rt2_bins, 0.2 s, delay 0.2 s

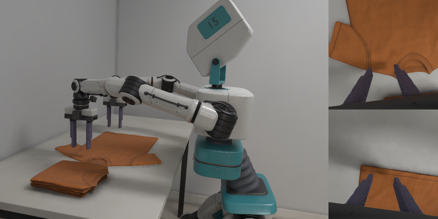R 627 -269 839, 0 0 -100, -100 -1 0, 55. L 623 107 839, 0 0 -100, -100 -1 0, 57. Base. Camera 76 1053 1213, 19 -96 -18, -98 -21 6

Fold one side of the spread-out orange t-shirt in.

0 128 127 118 128 128 128 146 128 128 118 128 128 128 141 128 128 128
